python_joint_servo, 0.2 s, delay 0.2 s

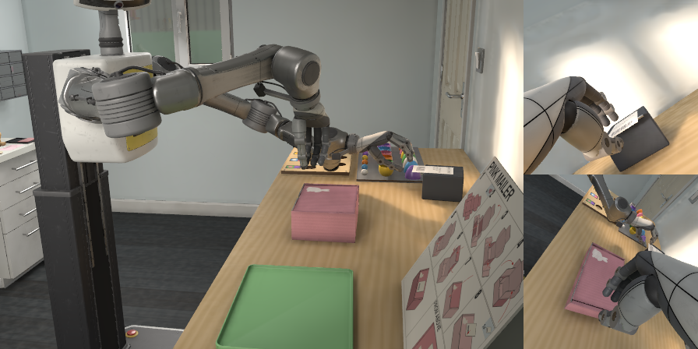R joints 70 70 -54 108 108 -69 -24, 618 -237 1043, -2 -9 -100, 25 96 -9, 22, tips 15 32 134, 25 69 135, 7 70 135, -11 70 131. L joints 51 44 -65 74 -42 -33 116, 860 189 933, 76 -11 -64, -64 9 -76, 27, tips 15 -29 134, 24 -72 136, 6 -72 135, -11 -73 131. Torso joints 694. Base. Camera 747 -1394 1347, -19 94 -28, 98 19 -3
right.servo_j([1.226, 1.224, -0.941, 1.881, 1.880, -1.212, -0.415])
right.gripper.move(0.022)
right.move_thumb(0.015, 0.032, 0.134)
right.move_index(0.025, 0.069, 0.135)
right.move_middle(0.007, 0.070, 0.135)
right.move_ring(-0.011, 0.070, 0.131)
left.servo_j([0.892, 0.762, -1.141, 1.284, -0.727, -0.572, 2.027])
left.gripper.move(0.027)
left.move_thumb(0.015, -0.029, 0.134)
left.move_index(0.024, -0.072, 0.136)
left.move_middle(0.006, -0.072, 0.135)
left.move_ring(-0.011, -0.073, 0.131)
torso.move(0.694)
base.move(0.000, 0.000, 0.000)

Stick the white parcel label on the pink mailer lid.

right.servo_j([1.226, 1.225, -0.940, 1.882, 1.880, -1.211, -0.415])
right.move_thumb(0.016, 0.032, 0.134)
right.move_middle(0.007, 0.069, 0.135)
left.servo_j([0.913, 0.676, -1.097, 1.103, -0.832, -0.476, 2.104])
left.move_ring(-0.011, -0.073, 0.132)
base.move(0.000, 0.000, 0.001)
